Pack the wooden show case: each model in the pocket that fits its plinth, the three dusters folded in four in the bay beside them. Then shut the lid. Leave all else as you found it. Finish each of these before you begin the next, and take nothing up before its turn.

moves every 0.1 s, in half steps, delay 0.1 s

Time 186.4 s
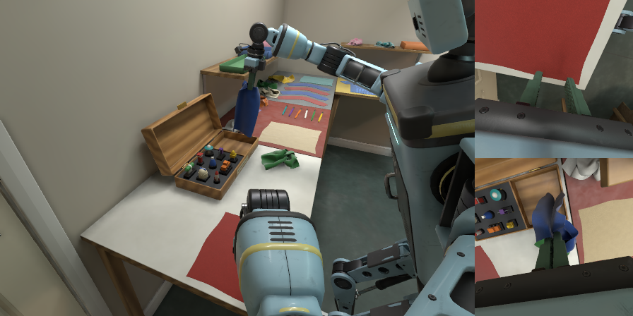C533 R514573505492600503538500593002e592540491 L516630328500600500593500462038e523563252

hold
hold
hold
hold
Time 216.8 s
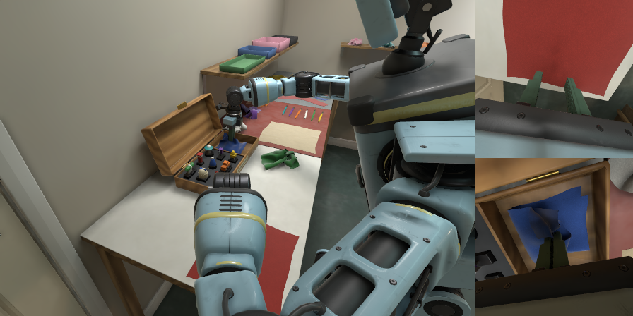C533 R495636502495600502537500593002e574567502 L499630340500600500593500462038e507562264

R510526531
R510524527
R508522523
R507518517
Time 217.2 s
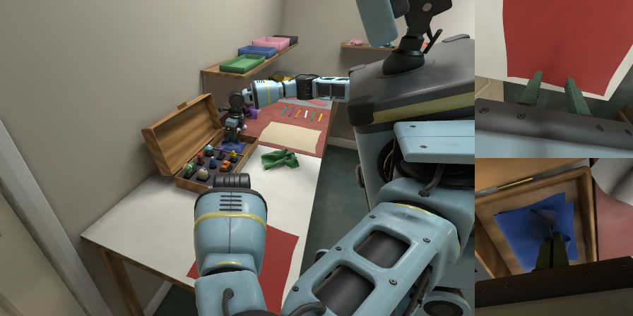C533 R497641508495600502537500593002e575569502 L499630340500600500593500462038e507562264

R505514511
hold
hold
hold
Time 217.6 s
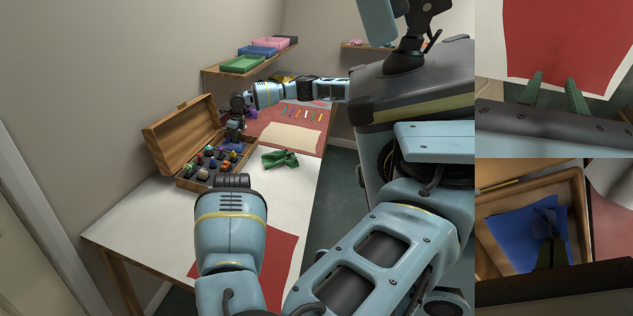C533 R498643509495600502537500593002e576570502 L499630340500600500593500462038e507562264

R500500500
hold
R499502502
R500506503
R500506503500500500524
R500504503
R502500504
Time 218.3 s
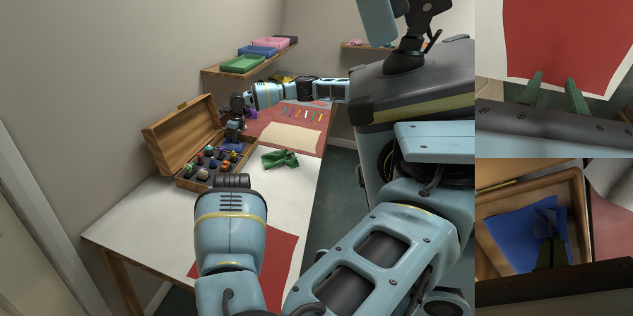C533 R498644510495600502537500593014e575571502 L499630340500600500593500462038e507562264

R502500504
R502500504
hold
R500496500
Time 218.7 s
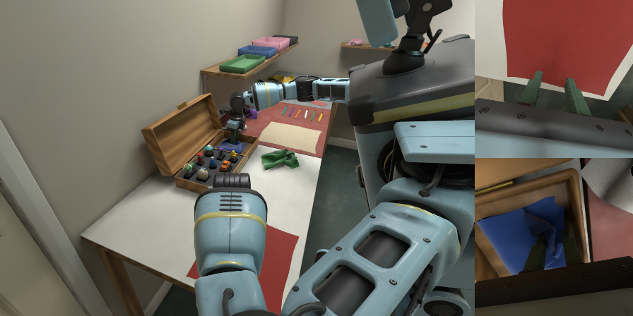C533 R498644510495600502537500593026e576571502 L499630340500600500593500462038e507562264

R500486500
R501470498
R502454497e509472511
R506442487
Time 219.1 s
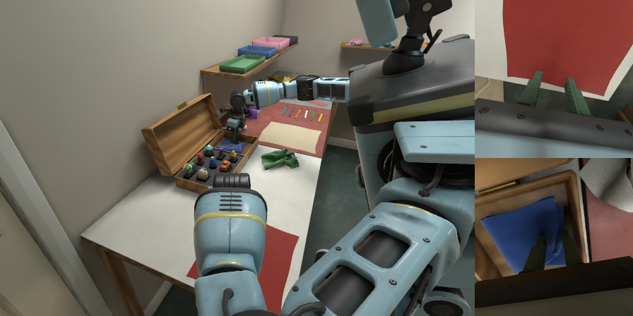C533 R498639510495600502537500593026e577567503 L499630340500600500593500462038e507563264

R512438476
R518444464
R523454453
R521472459
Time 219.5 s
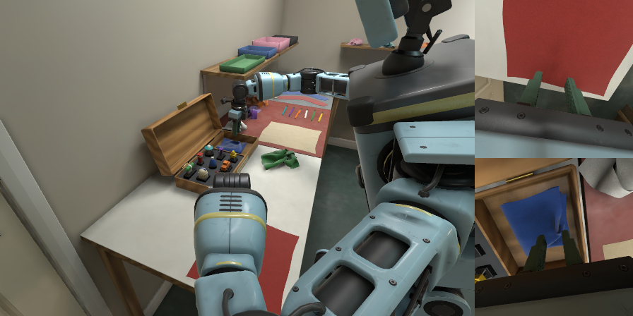C533 R501627504495600502537500593026e582562507 L499630340500600500593500462038e507563264

R512488479
hold
hold
hold
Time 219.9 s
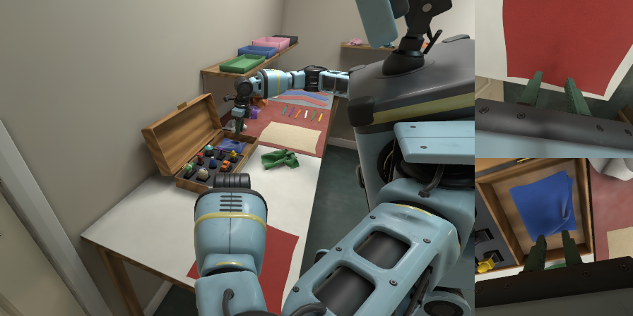C533 R503624500495600502538500593026e583562508 L499630340500600500593500462038e507563264

R500500500
B496501500
B484505500
B470509500
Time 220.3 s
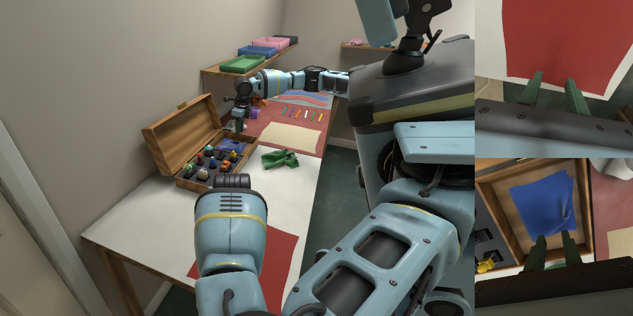C533 R504625499496600502537500593026e585562506 L501630339500600500593500462038e509563262

B461511500
B463511500
B475508500
hold
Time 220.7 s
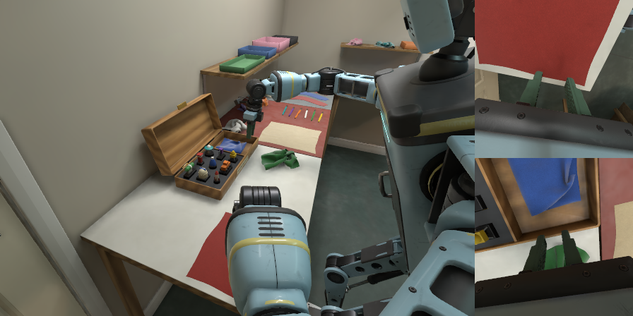C533 R518623488495600503537500593026e597562497 L514629328499600501593501462038e521563253

hold
hold
hold
hold
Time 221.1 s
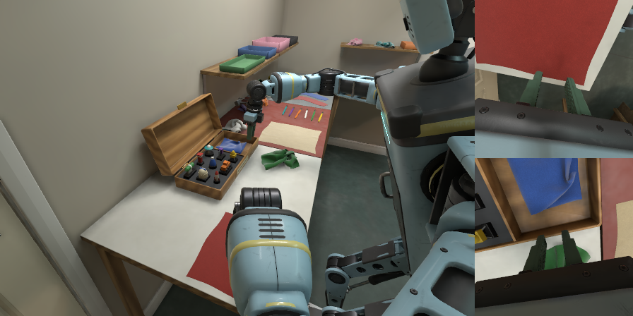C533 R517625489495600502537500593026e596562497 L513630329500600500593500462038e521563253

hold
hold
R509498484500492500500 L500502500
R524492463500484497503 L504504498
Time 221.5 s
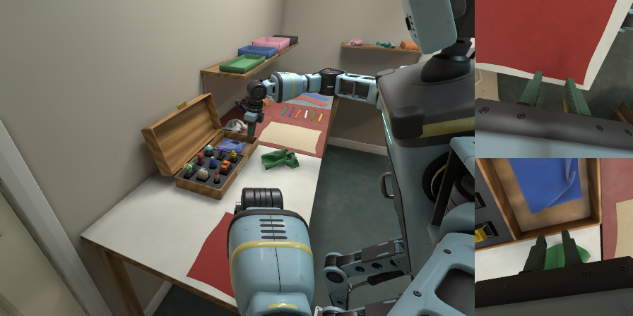C533 R517624488495600502535500594026e597562497 L513630329500600500593500462038e521563253

R538486441500476497500 L507506493
R546484427500468497500 L509506491500500500497
R552484419500464497500 L509508491
R551482416498464496504 L509508491
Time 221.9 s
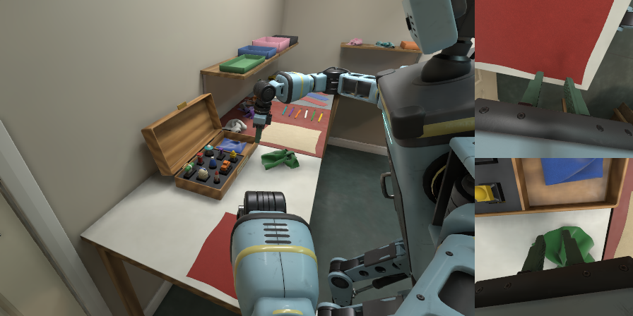C533 R527621473497600501514499599029e602561499 L515631327500600500593500462035e522563252

R550482415498466496500e505486503 L510508490
R547486416498468496500e496486499 L510506490
R540492415498468496500e486496495 L510506490
R531498414500468497500 L509504491
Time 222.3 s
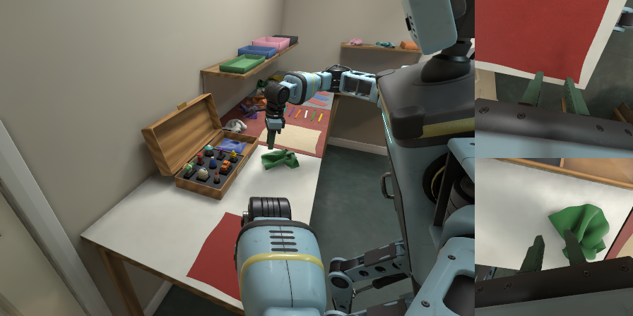C533 R537618456499600500490500599033e602559499 L517633325500600500593500462035e524563250

R518506418500468497500 L509504491
R510510419500466497500 L507504493
R506514414498466499500 L507504493498500499500
R508518405500466500500 L507504493
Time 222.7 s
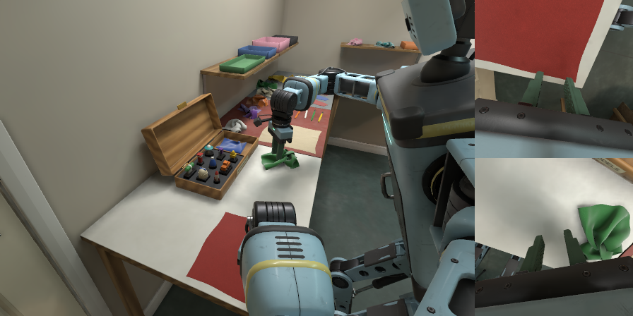C533 R540620437500600500466500594033e592561495 L519634324500600500593500462035e525564248

R507518403500466500500 L509504491
R506516401500466500500e436512452 L509504491
R506516401500464500500e435510447 L507502493
R506518401498464499500e436512441 L507502493
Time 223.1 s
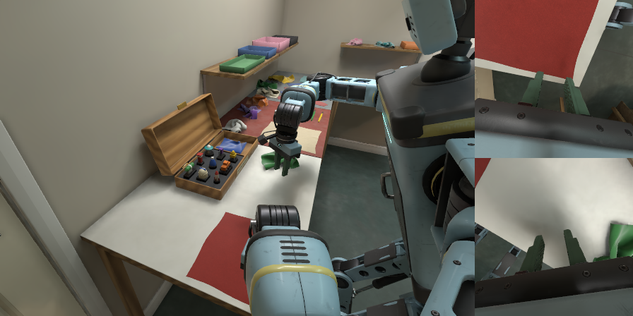C533 R541624416500600501442500582033e578564484 L520634322500600500593500462035e526563247

R507520403498466499500 L509504491
R504516403499466502500 L509504491
R506516401499466502500 L509504491
R507516403500466500500 L507504493
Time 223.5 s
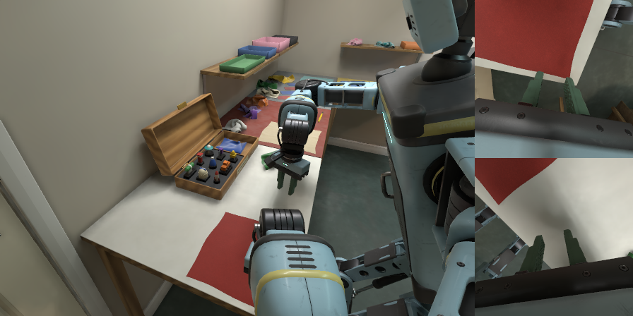C533 R543628395500600500423500564033e566568469 L522635320500600500593500462035e528563245

R507516407500466500500 L505504493
R505516416499466502500e461506426 L505504493
R504516432497468500500 L507506493
R503518446500474500500 L510510492
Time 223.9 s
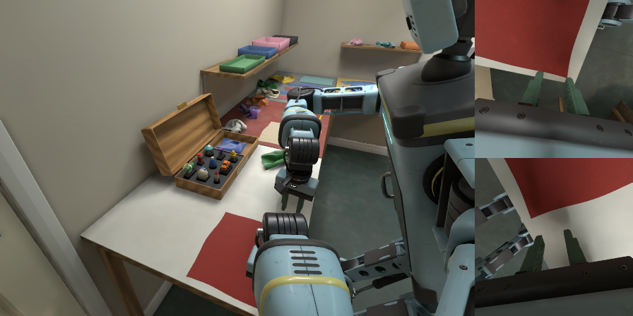C533 R544631377500600500410500543033e557570454 L523636319500600500593500462035e529563244

R502532455500486500500 L510518492
R502546462 L509524491
R500546478 L505526493
R500538493 L501520498
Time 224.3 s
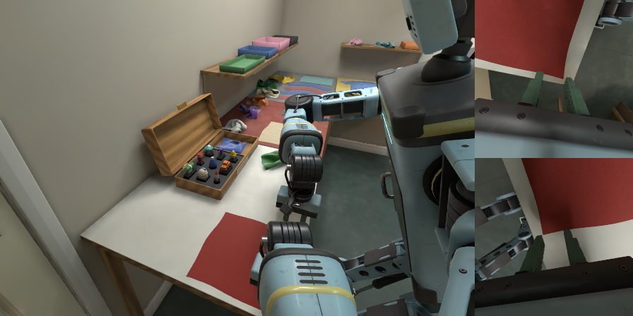C533 R544639369500600500407500537033e556575446 L525641317500600500593500462035e530565243

R500522500 L502512501
hold
hold
hold
R502506501 L497506500
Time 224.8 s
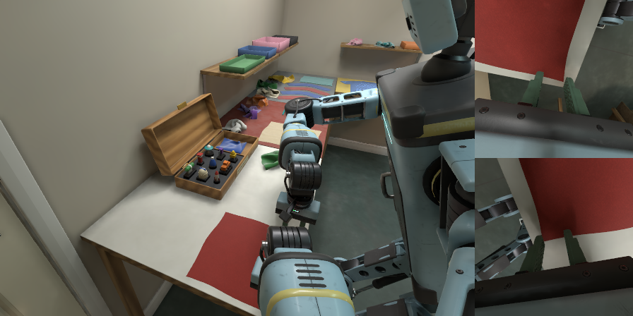C533 R544642369500600500407500538033e556577445 L525642317500600500593500462035e530565244

R502520501 L497520500502498501500
R503526500 L497526500
R501522498 L499524502
R498516499 L500516500
